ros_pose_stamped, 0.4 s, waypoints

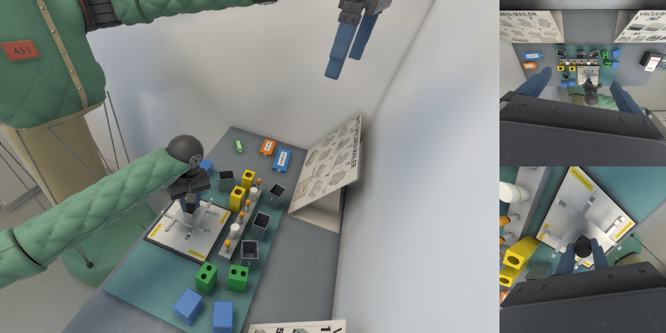R 647 40 127, 1 0 -100, -45 -89 0, 30. L 912 158 609, 0 0 -100, 0 -100 0, 110. Base. Camera 1001 -279 740, -35 64 -68, 82 56 11
right_pose: {position: {x: 0.6470, y: 0.0397, z: 0.1274}, orientation: {x: 0.973, y: -0.233, z: 0.003, w: 0.001}}
right_gripper: {position: 0.0303}
left_pose: {position: {x: 0.9122, y: 0.1581, z: 0.6090}, orientation: {x: 1.000, y: 0.000, z: 0.000, w: 0.001}}
left_gripper: {position: 0.1100}
base: {forward: 0.0000, left: 0.0000, turn_left: 0.000}

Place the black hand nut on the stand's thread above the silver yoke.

right_pose: {position: {x: 0.6469, y: 0.0396, z: 0.1228}, orientation: {x: 0.973, y: -0.232, z: 0.003, w: 0.001}}
right_gripper: {position: 0.0216}
left_pose: {position: {x: 0.9119, y: 0.1581, z: 0.6092}, orientation: {x: 1.000, y: 0.000, z: 0.000, w: 0.001}}
base: {forward: 0.0001, left: -0.0001, turn_left: 0.000}
